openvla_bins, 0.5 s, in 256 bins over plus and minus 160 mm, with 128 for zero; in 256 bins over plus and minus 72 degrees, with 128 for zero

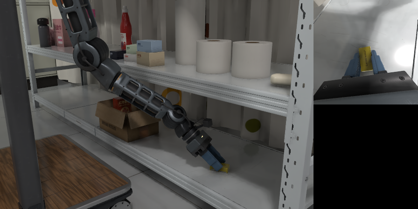R 215 204 1073, 69 72 -11, -42 27 -87, 31. Camera 631, -2 -96 -28

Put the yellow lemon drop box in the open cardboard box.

112 109 140 125 121 122 4
